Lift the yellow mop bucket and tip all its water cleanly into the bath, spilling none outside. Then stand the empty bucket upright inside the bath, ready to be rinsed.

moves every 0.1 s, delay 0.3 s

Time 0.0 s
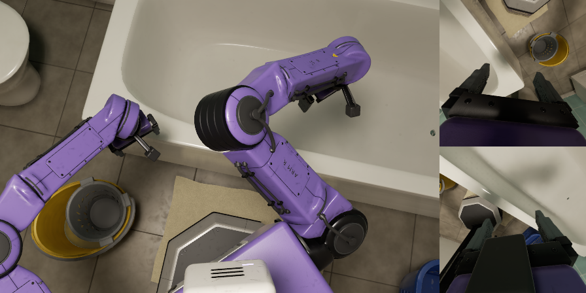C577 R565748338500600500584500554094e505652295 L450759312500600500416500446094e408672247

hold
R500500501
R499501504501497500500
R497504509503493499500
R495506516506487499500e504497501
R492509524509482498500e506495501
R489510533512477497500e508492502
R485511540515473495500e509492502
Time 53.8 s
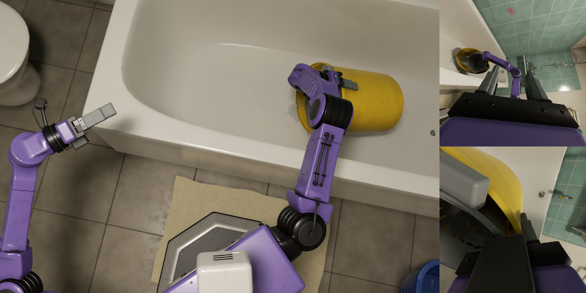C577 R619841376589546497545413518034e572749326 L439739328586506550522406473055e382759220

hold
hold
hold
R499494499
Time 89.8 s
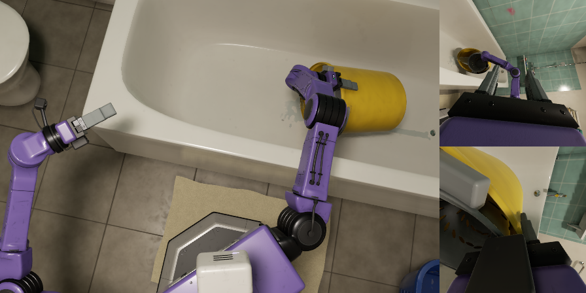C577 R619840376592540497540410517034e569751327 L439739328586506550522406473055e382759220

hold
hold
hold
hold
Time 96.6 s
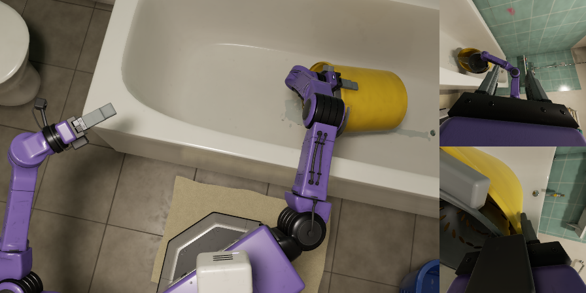C577 R620840376592538498538409516034e568751327 L439739328586506550522406473055e382759220

hold
hold
hold
hold
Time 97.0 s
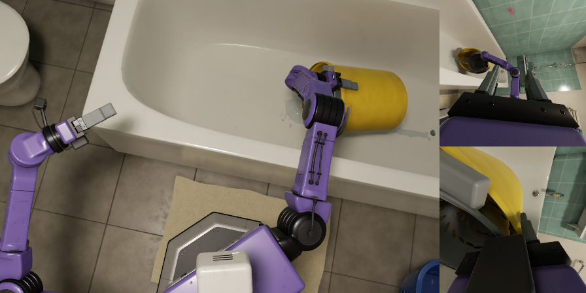C577 R620840376592538498538409516034e568751327 L439739328586506550522406473055e382759220

hold
hold
hold
hold
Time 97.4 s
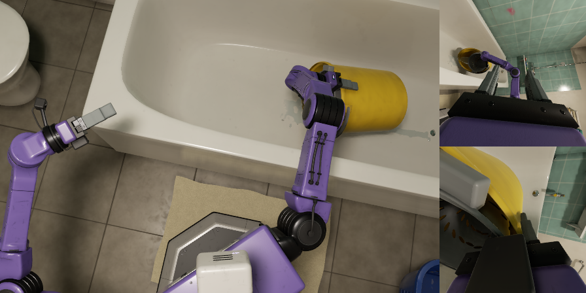C577 R620840376592538498538409516034e568751327 L439739328586506550522406473055e382759220

hold
hold
hold
hold
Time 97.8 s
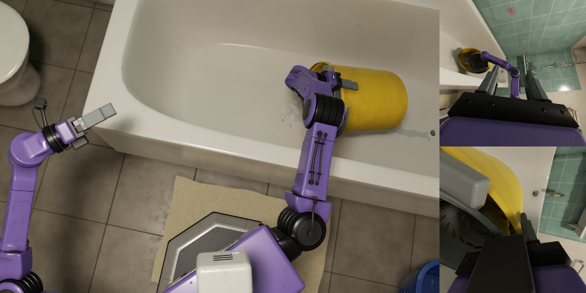C577 R620840376592538498538409516034e568751327 L439739328586506550522406473055e382759220

hold
hold
hold
hold
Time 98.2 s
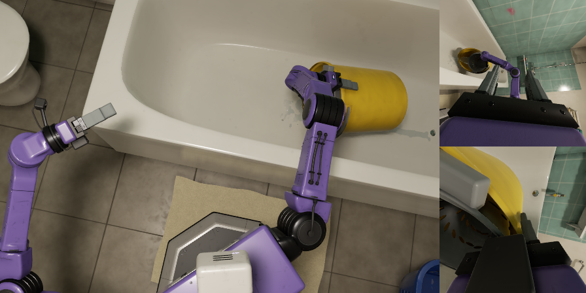C577 R620840376593538498538409516034e568751327 L439739328586506550522406473055e382759220

hold
hold
hold
hold
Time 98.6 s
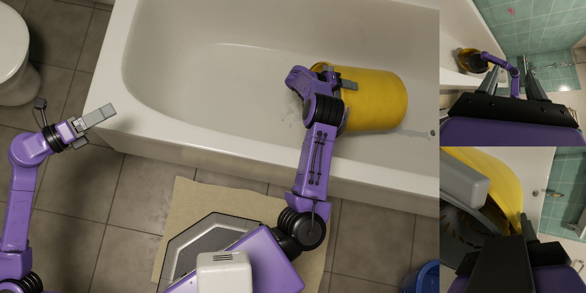C577 R619840376593538498538409516034e568751327 L439739328586506550522406473055e382759220

hold
hold
hold
hold
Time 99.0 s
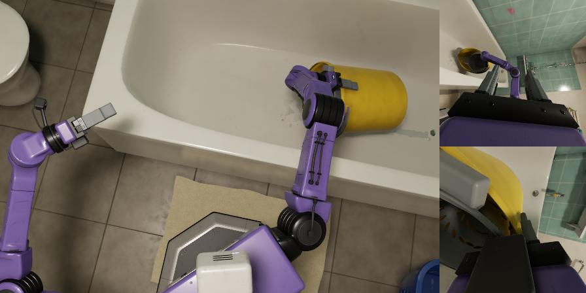C577 R619840376593538498538409516034e568751327 L439739328586506550522406473055e382759220

hold
hold
hold
hold
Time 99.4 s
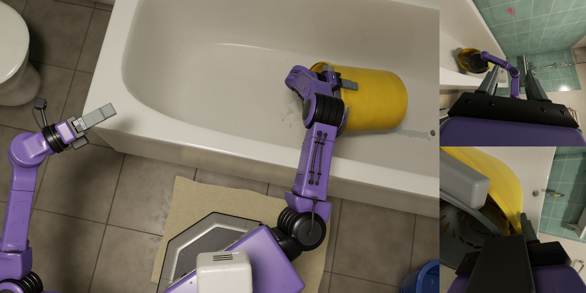C577 R619840376593538498538409516034e568751327 L439739328586506550522406473055e382759220

hold
hold
hold
hold
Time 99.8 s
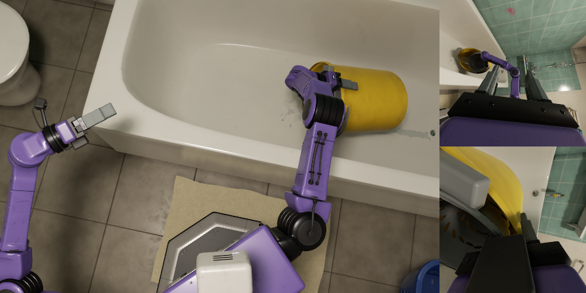C577 R620840376593538498538409516034e568751327 L439739328586506550522406473055e382759220

hold
hold
hold
hold
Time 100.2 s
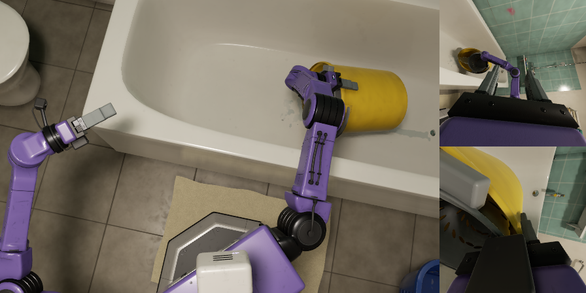C577 R620840376593538498538409516034e568751327 L439739328586506550522406473055e382759220

hold
hold
hold
hold
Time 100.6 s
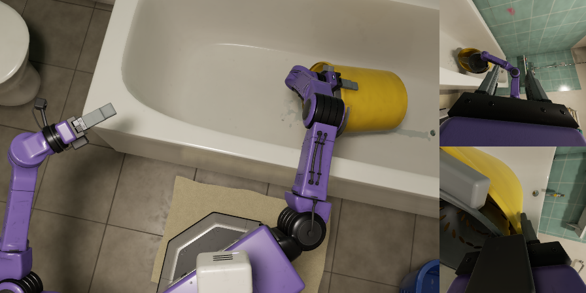C577 R619840376593538498538409516034e568751327 L439739328586506550522406473055e382759220

hold
R499495500501500496500
hold
hold
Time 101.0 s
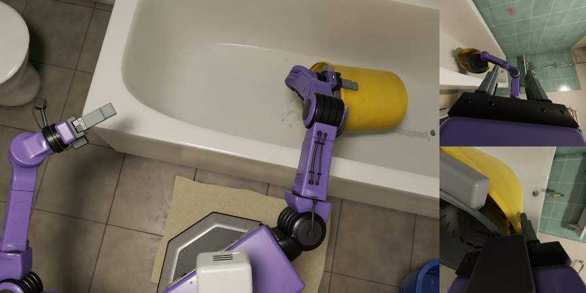C577 R619840376593538498538409516034e568751327 L439739328586506550522406473055e382759220

hold
hold
hold
R500496499501500497500 L499499499
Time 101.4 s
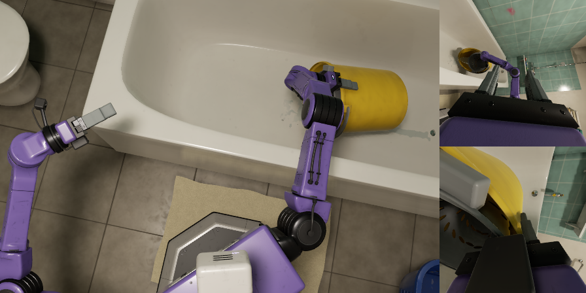C577 R619840376593537498537408516034e567751328 L439739328586506550522406473055e382759220

hold
hold
hold
hold
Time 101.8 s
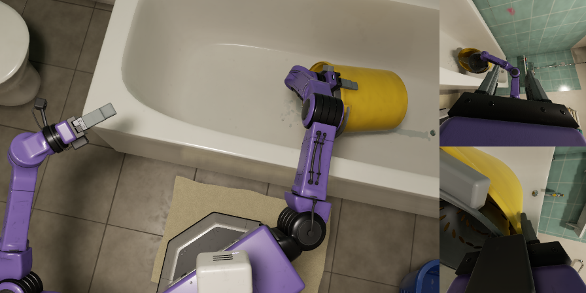C577 R619840376593537498537408516034e567751327 L439739328586506550522406473055e382759220

hold
hold
hold
hold
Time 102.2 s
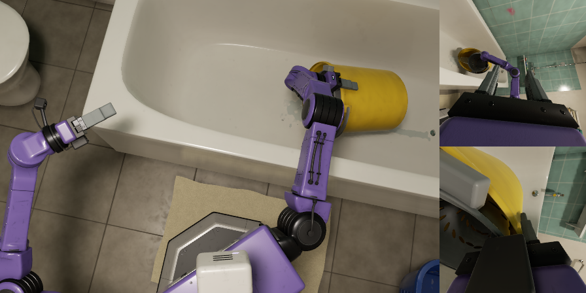C577 R619840376593537498537408516034e567751327 L439739328586506550522406473055e382759220

hold
hold
hold
hold
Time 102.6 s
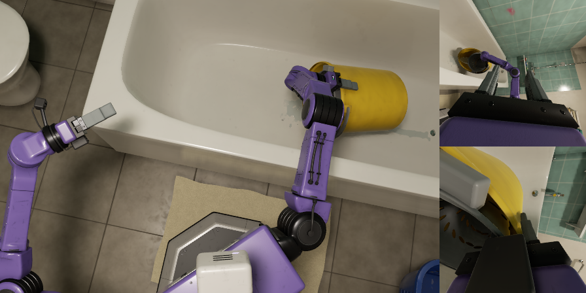C577 R619840376593537498537408516034e567751327 L439739328586506550522406473055e382759220

hold
hold
hold
hold
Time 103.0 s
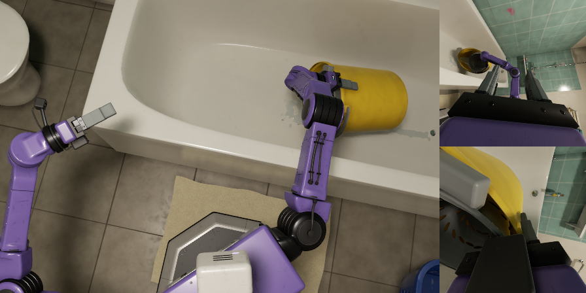C577 R619840376593537498537408516034e567751327 L439739328586506550522406473055e382759220

hold
hold
hold
R500495499501500496500
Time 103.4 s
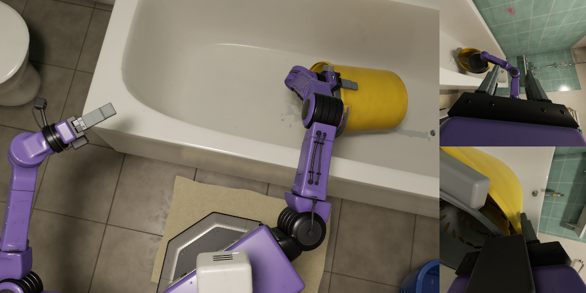C577 R619840376593537498537408516034e567751327 L439739328586506550522406473055e382759220

hold
hold
hold
hold
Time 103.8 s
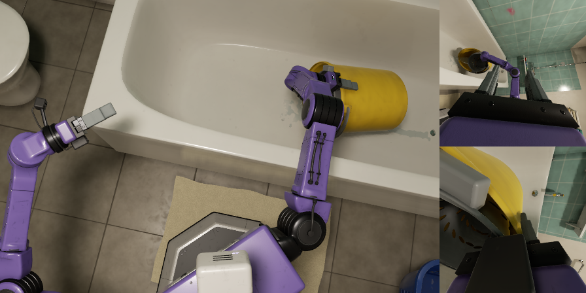C577 R619840376593537498537408515034e567751327 L439739328586506550522406473055e382759220

hold
hold
R499495500501500497500
hold
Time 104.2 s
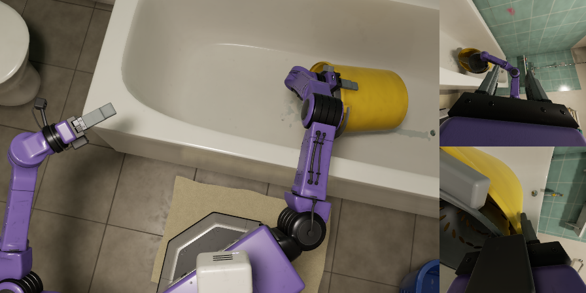C577 R620840376593536498536408515034e567751328 L439739328586506550522406473055e382759220

hold
hold
hold
hold
